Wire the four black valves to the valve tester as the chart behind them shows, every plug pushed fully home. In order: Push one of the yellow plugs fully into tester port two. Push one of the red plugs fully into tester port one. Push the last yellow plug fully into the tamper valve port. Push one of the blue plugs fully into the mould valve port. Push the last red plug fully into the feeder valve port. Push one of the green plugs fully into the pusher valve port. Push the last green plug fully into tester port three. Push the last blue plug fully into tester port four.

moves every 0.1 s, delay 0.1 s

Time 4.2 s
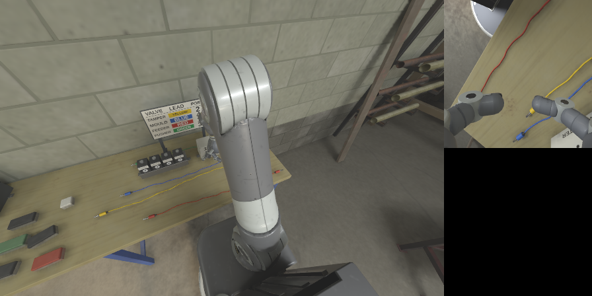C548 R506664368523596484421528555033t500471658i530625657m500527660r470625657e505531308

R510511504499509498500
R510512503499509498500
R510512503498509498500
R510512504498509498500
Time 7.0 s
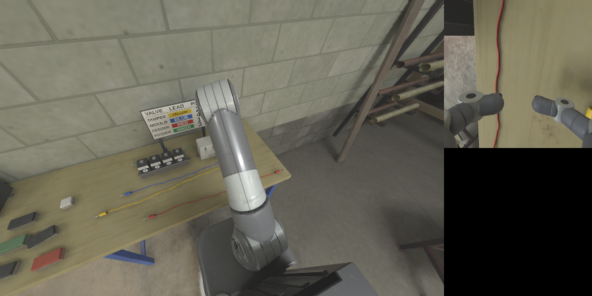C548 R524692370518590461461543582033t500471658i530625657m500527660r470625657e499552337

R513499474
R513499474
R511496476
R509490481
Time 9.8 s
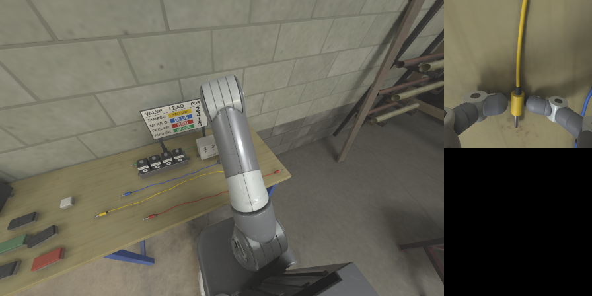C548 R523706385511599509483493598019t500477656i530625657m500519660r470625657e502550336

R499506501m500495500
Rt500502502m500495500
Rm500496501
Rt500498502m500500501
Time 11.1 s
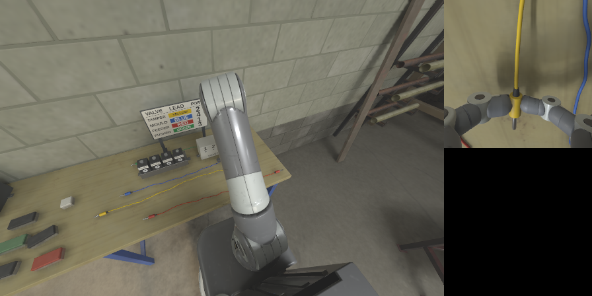C548 R523699385511599509483493598008t500481655i530608670m500512659r470608670e501545330

Ri500492504r500492504e499498497
hold
hold
Ri500509495r500509495
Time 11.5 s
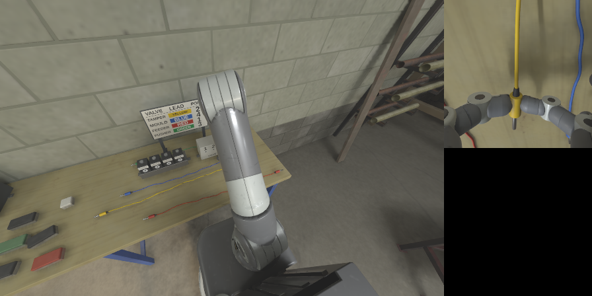C548 R523697385511599509483493598008t500481655i530599674m500512659r470599674e501544329

Ri500515491r500515491
Ri500515490r500515490
Ri500515489r500515489
Ri500513490r500513490
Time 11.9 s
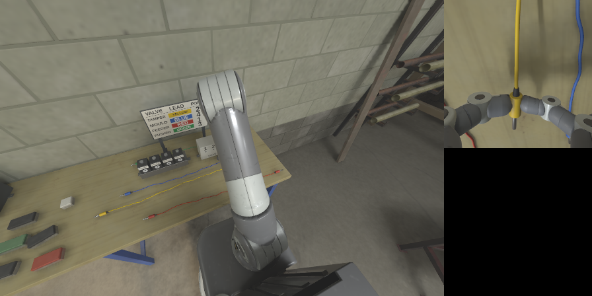C548 R523697385511599509483493598008t500481655i530613666m500512659r470613666e501544329

hold
Ri500506495r500506495
hold
hold
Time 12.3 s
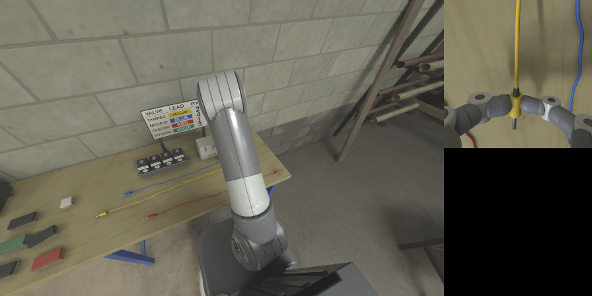C548 R523697385511599509483493598008t500481655i530625656m500512659r470625656e501544329

R499499500501497501500
R498498500502494501500
R498497501503489501500
R496497500504485501500
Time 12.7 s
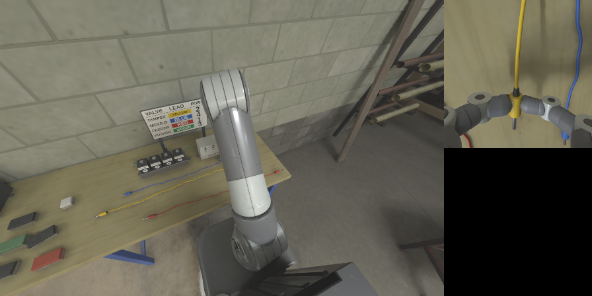C548 R522696386509599513474490596008t500481655i530626656m500512659r470626656e505542329

R496497500504483501500
R496496501505482502500
R496496500505482503500
R496495500504482503500
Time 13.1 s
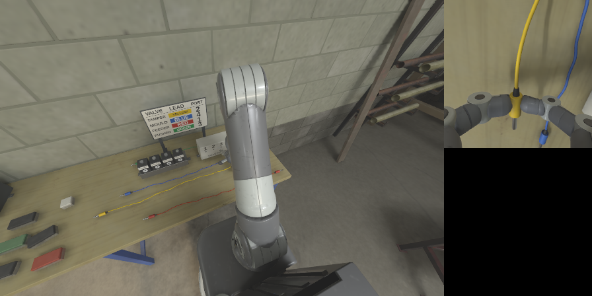C548 R520695386502598521450482585008t500481655i530626656m500512659r470626656e516539327

R496496500504482503500
R496496501504483504500
R496497501503483504500
R496496501503482504500
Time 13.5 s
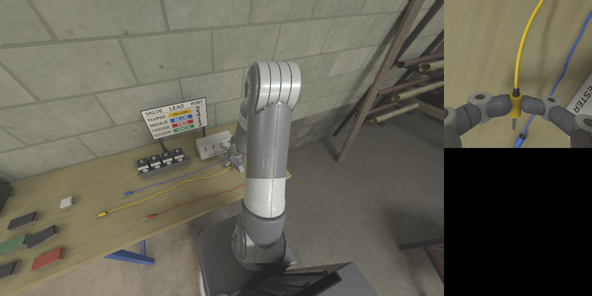C548 R518693387491596526430476567008t500481655i530626656m500512659r470626656e531537326

R495496501503482505500
R495496501503482505500e541505498
R494496502503482505500
R492496503502482505500
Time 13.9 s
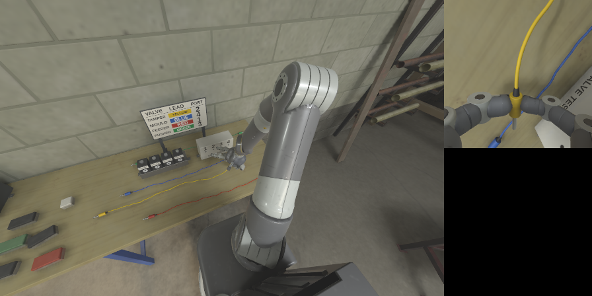C548 R515691387478594526416468544008t500481655i530626656m500512659r470626656e548539325

R491496503502483506500
R490496503501483506500
R489497503501482505500
R488497504501482505500
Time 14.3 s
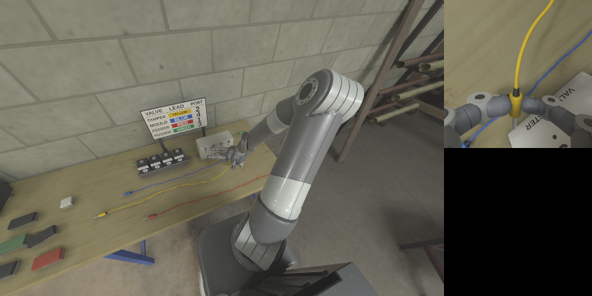C548 R510689388465591520410461519008t500481655i530626656m500512659r470626656e561544326

R487496504500482506500
R486496504500482506500
R485496505500483506500
R484496505499483505500
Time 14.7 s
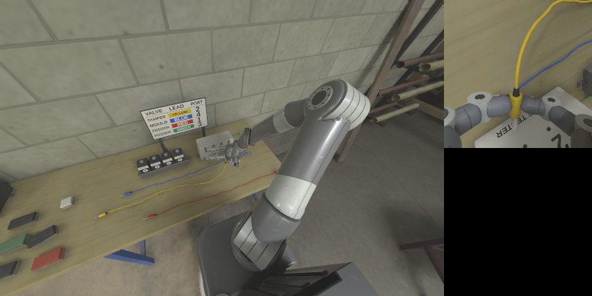C548 R504687390453588510412454494008t500481655i530626656m500512659r470626656e571552329

R484496504499482505500
R484496505499482505500
R485499508499484505500
R485502510499487504500
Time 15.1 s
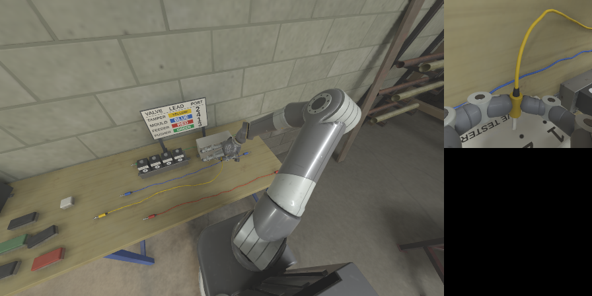C548 R497686392447584495420447472008t500481655i530626656m500512659r470626656e574560336

R488506513499492502500
R492508514
R496506508
R499502502500501500500
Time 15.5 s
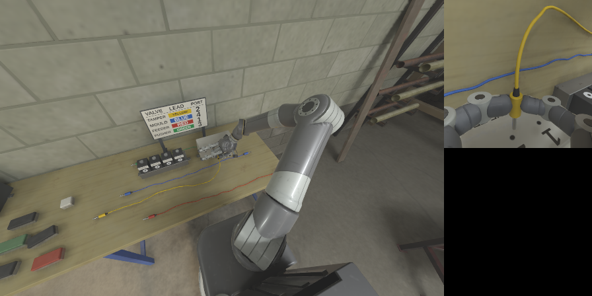C548 R493689397446583490423446467008t500481655i530626656m500512659r470626656e573566342

hold
hold
R498500505
R496500509
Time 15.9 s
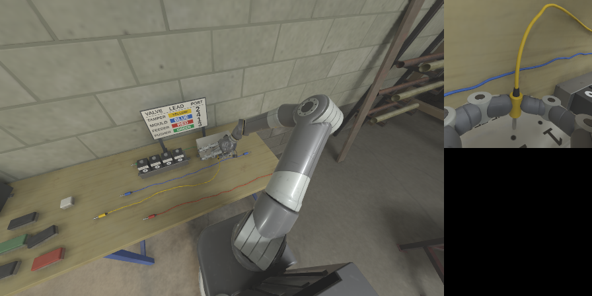C548 R492689398445583491423446467008t500481655i530626656m500512659r470626656e572567342

R495501510
R496501510
R497500509
R497500508
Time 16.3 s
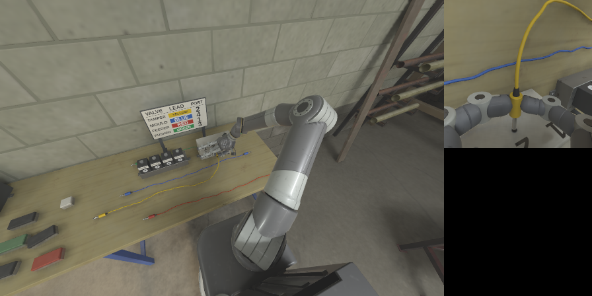C548 R491689402445583490423446467008t500481655i530626656m500512659r470626656e570569345

R496500509
R495500511
R495499513500500500500
R494499514
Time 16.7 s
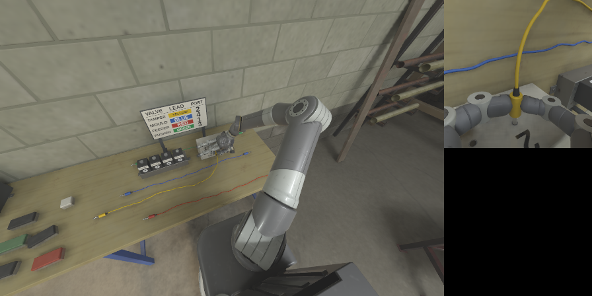C548 R489689407445583490423445467008t500481655i530626656m500512659r470626656e568571348

R494500513
R494499515
R495499513
hold
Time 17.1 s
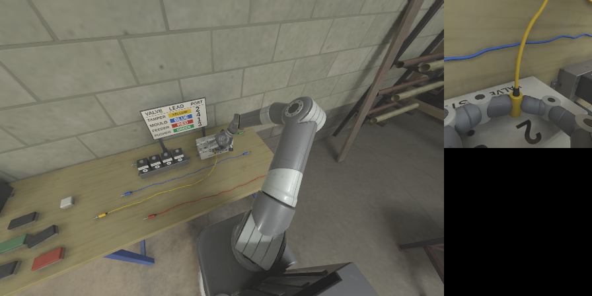C548 R487689409445583490423445467008t500481655i530626656m500512659r470626656e567572349

R498499506
hold
Rt500510495m500481488
R499499503t500504499m500493497
R500499501t500499500m500501500
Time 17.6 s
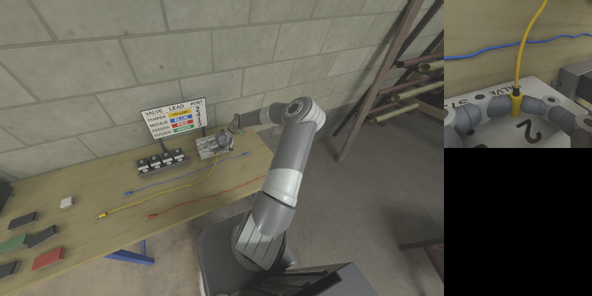C548 R487689410445583490423445467008t500481656i530626656m500512660r470626656e567572349

Rt500498500m500502500
R499500501t500497499m500502499
Rt500496500m500503499
R501499499t500488501m500514500
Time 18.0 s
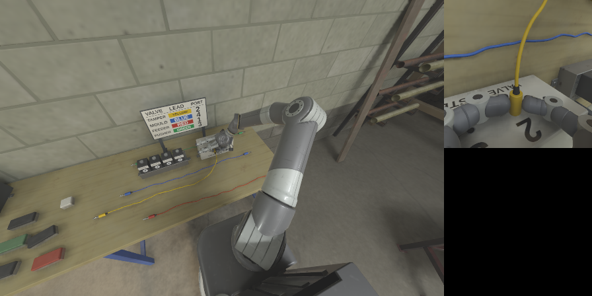C548 R488689409445583491423446467014t500478655i530626656m500515659r470626656e567572349

R505494498t500489502i500499501m500512500r500499501
R510488497t500495502m500509501
R518487495500503499500
R527490493500507498500
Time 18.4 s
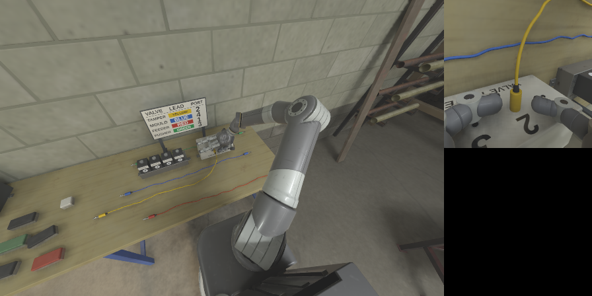C548 R492685408446584492422446468034t500469657i530625657m500527660r470625657e569568345

R534496490501512497500
R538502488501516495500
R540506487501517494500
R539506488501517495500
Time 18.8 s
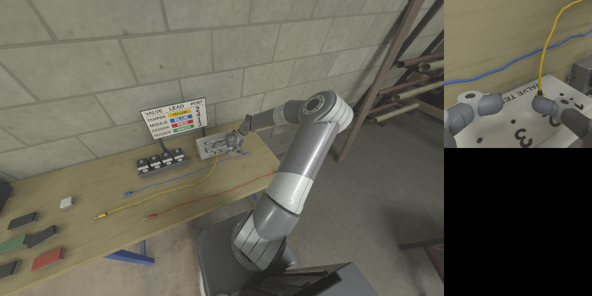C548 R508685404451587504413452486034t500470658i530625657m500527660r470625657e574559334

R538505488501518495500
R538505488500518494500
R536504488499517494500
R536504489499517494500
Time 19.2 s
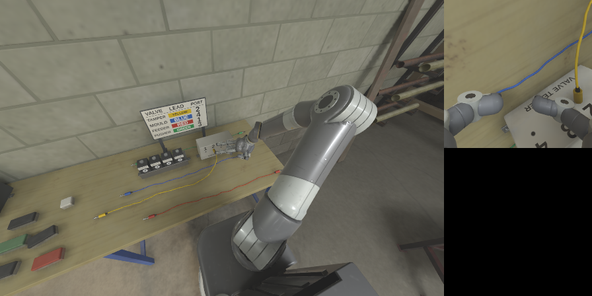C548 R525687399461591517409459510034t500470658i530625657m500527660r470625657e574551325

R536504489499518494500
R534503489498518494500
R532503490498517494500
R532503491498517494500
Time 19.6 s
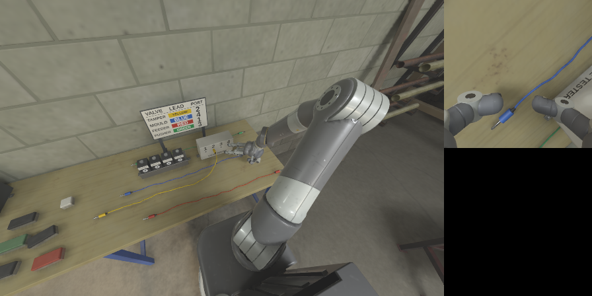C548 R541689394474594523413467535034t500470658i530625657m500527660r470625657e569544321

R534503490497518494500
R534504490497518495500
R534505490497518495500
R536506490496517495500
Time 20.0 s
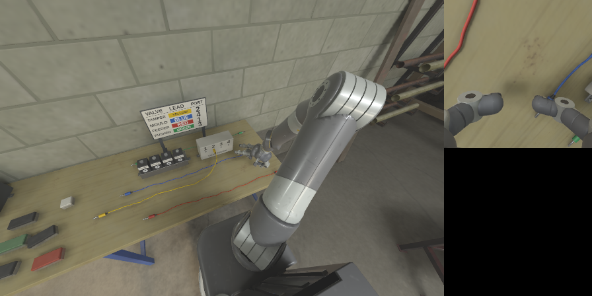C548 R556691390488596525424475560034t500470658i530625657m500527660r470625657e563541320

R537506489496517495500
R537507489496518495500
R538508490495518496500
R539510490495517496500
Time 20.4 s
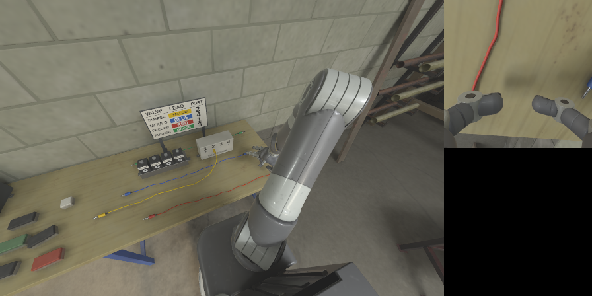C548 R573694385500598520441483579034t500470658i530625657m500527660r470625657e559541323

R539511489495517496500
R537510490495516497500
R528507492496512498500
R518505495497508498500
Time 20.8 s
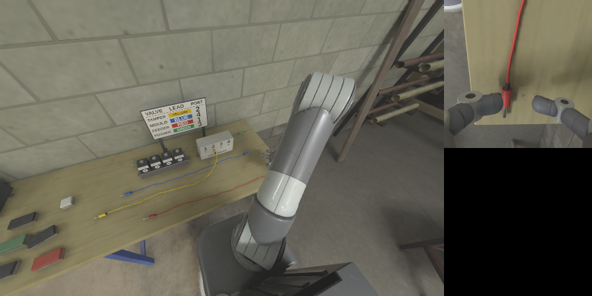C548 R589698381507599513461491592034t500470658i530625657m500527660r470625657e558545328

R508502498
hold
hold
R499508499t500506500m500496500
